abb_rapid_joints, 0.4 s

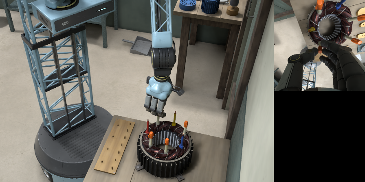R joints -33 55 -36 105 -129 -38 -143, 705 70 1039, 0 -1 -100, 33 -95 1, 10, tips 0 -15 176, 30 12 177, 0 18 178, -30 12 177. Torso joints 762. Base. Camera 1484 -677 2140, -57 46 -68, 62 78 1
MoveAbsJ [-33.4,54.8,-36.2,105.0,-129.0,-37.8,-142.7], vmax, fine, tool0;
g_MoveTo 10.0;
Set_thumb [0.0,-15.5,176.1];
Set_index [30.3,11.7,177.3];
Set_middle [0.0,17.8,178.2];
Set_ring [-30.3,11.8,177.2];
Set_torso [762.0];
Set_base [0.0,0.0,0.0];

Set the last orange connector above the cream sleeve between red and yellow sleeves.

MoveAbsJ [-36.1,56.8,-40.3,104.7,-124.5,-40.5,-124.3], vmax, fine, tool0;
g_MoveTo 0.0;
Set_thumb [0.0,-13.5,175.1];
Set_index [30.3,12.7,177.3];
Set_middle [0.0,11.3,176.1];
Set_ring [-30.3,12.2,177.2];
Set_base [0.1,0.0,0.0];
